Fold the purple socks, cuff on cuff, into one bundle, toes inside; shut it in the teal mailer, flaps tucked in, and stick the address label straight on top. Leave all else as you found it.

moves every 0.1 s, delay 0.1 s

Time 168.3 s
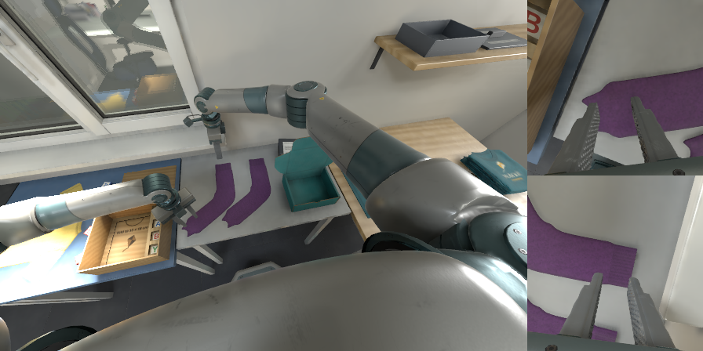C556 R447660385494600496477502597033e528571351 L423679313501600500571500570041e353587270 E485556

R498551507
R503541504
R504525503
hold
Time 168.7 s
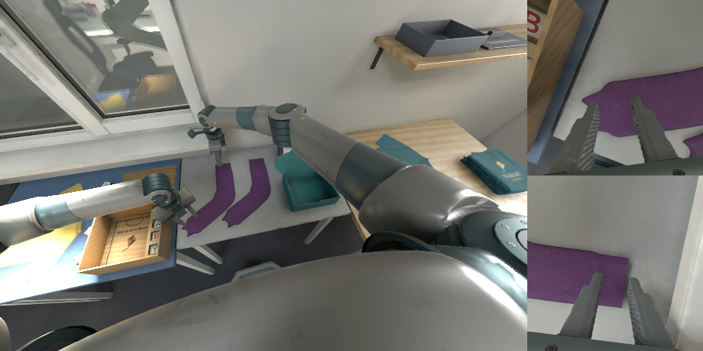C556 R445677387493600497481501598033e518582345 L423679313500600500571500570041e353587270 E485556

hold
R502499499
hold
hold
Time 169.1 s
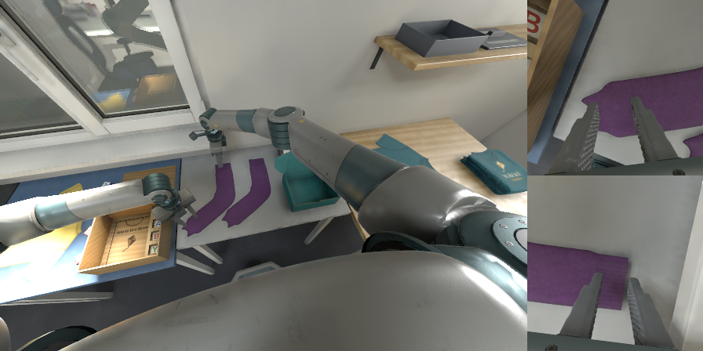C556 R445679388493600498481501598033e517584344 L423679313501600500571500570041e353587270 E485556

hold
R502498499
R503497499 L502498499
hold
R503498499
hold
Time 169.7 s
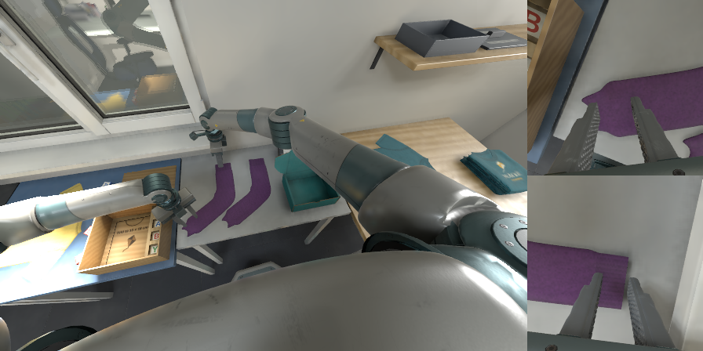C556 R445679388493600498481500598033e518583344 L423679313501600500571500570041e353587270 E485556

hold
hold
R504501491 L502501497
R507503484500501500507 L502503494500501501500e501500501
R510504480500502500500 L503505492e501501501
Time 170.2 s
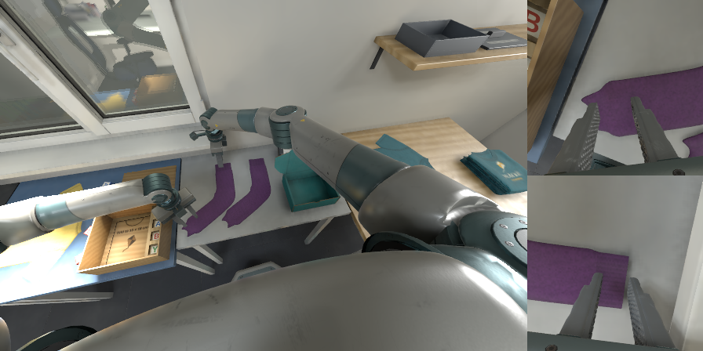C556 R446679387493600498481500598033e519583345 L423679313501600500571500570041e354588270 E485556

R509504481 L503504493500502500500
R507503488
hold
R501499498 L501500499
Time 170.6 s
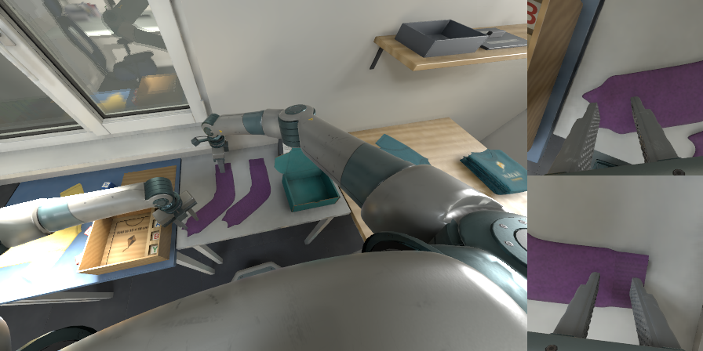C556 R448681381493600499483500599040e525584347 L424681310500600500572500569041e353588270 E485556

hold
hold
hold
hold
R501502499 L501503499
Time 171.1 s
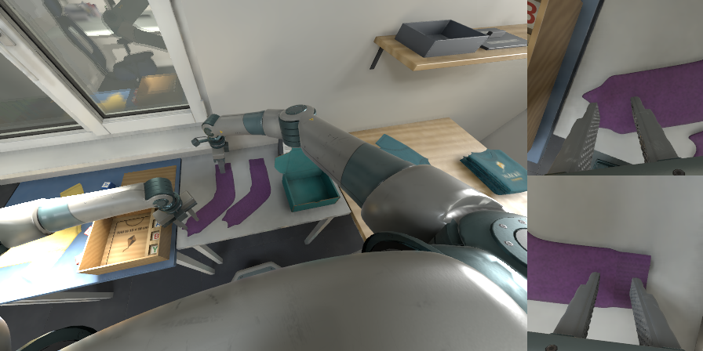C556 R448681381493600498483500599040e525584347 L424681310500600500573500569041e354588270 E485556

R501510499 L501510499
R501513499 L501513499
R501510499 L501510499
R501505499 L501505500
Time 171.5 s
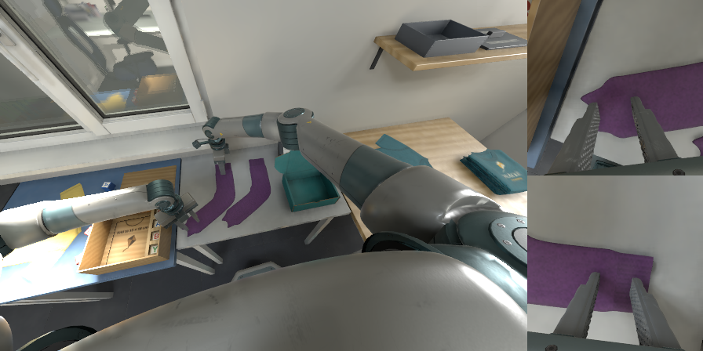C556 R448684381494600498483501599040e524586346 L424684310501600500572500569041e354590270 E485556

R502503499 L501502500
R502502498 L502502500
R502502496 L503502501
R502502494500500500495 L504502503500500500495
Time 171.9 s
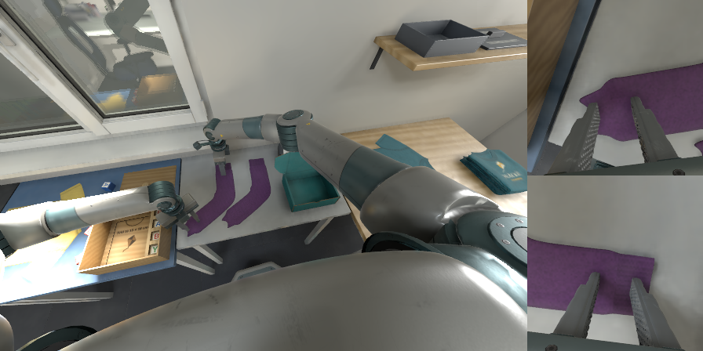C556 R448686381493600498483500599040e524587345 L424686310500600500573500569041e355591270 E485556

R502502493 L505501504
R502502493500500500495 L505502504
R502502493 L505502503500500501495
R503502493500500500495 L505501503
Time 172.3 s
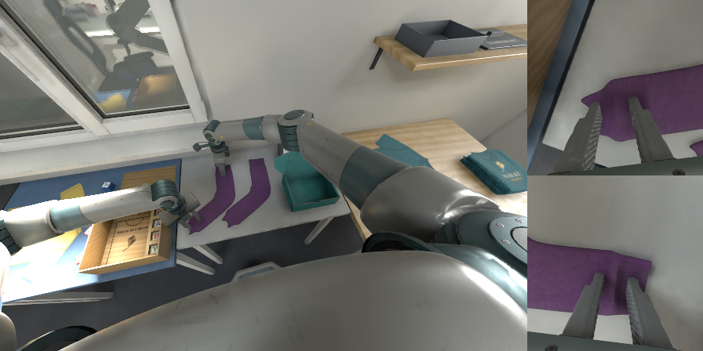C556 R448686379493600499483500599030e524587346 L425686312501600500573500569031e356591272 E485556

R503502492 L506501503500500500495
R503502493500500500495 L505501503
L504502502500500500495
R502501496499500500495
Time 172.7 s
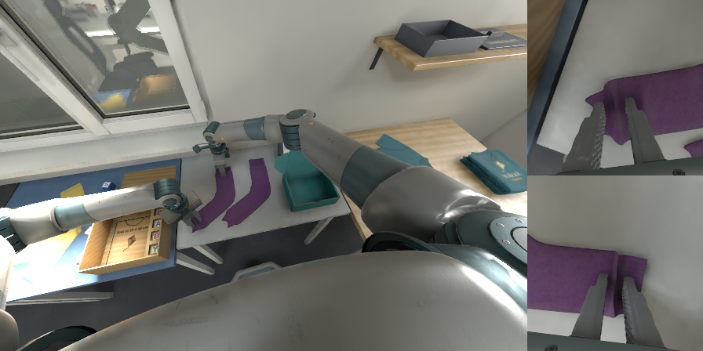C556 R449686377493600499483500599020e526587346 L427686314501600500573500569021e357592273 E485556

L501501500500500500495
R502502498500500500495
L500501499500500500495
R502502499500500500497 L500502499
